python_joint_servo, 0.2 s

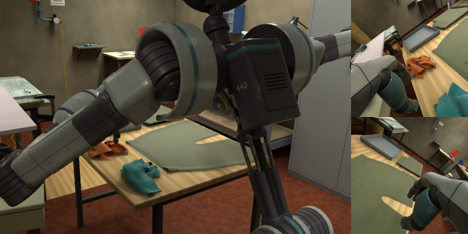R joints 45 98 -34 132 -128 46 -123, 555 -431 910, 0 0 -100, 100 0 0, 58, tips 22 18 153, 30 97 155, 6 97 155. L joints 60 46 -44 139 27 -98 60, 565 142 881, 0 0 -100, -100 0 0, 57, tips 21 -19 153, 30 -97 155, 6 -96 154. Torso joints 421. Base. Camera -604 647 1372, 78 -54 -31, -56 -83 3
right.servo_j([0.780, 1.707, -0.594, 2.297, -2.242, 0.808, -2.155])
right.gripper.move(0.058)
right.move_thumb(0.022, 0.018, 0.153)
right.move_index(0.030, 0.097, 0.155)
right.move_middle(0.006, 0.097, 0.155)
left.servo_j([1.049, 0.803, -0.768, 2.418, 0.468, -1.712, 1.053])
left.gripper.move(0.057)
left.move_thumb(0.021, -0.019, 0.153)
left.move_index(0.030, -0.097, 0.155)
left.move_middle(0.006, -0.096, 0.154)
torso.move(0.421)
base.move(0.000, 0.000, 0.000)

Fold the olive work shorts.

right.servo_j([0.784, 1.828, -0.701, 2.341, -2.310, 0.679, -2.056])
right.gripper.move(0.048)
right.move_thumb(0.022, 0.023, 0.153)
right.move_index(0.030, 0.093, 0.155)
right.move_middle(0.006, 0.093, 0.154)
left.servo_j([1.058, 0.727, -0.822, 2.440, 0.409, -1.790, 1.080])
left.gripper.move(0.047)
left.move_thumb(0.021, -0.024, 0.153)
left.move_index(0.030, -0.093, 0.155)
left.move_middle(0.006, -0.092, 0.154)
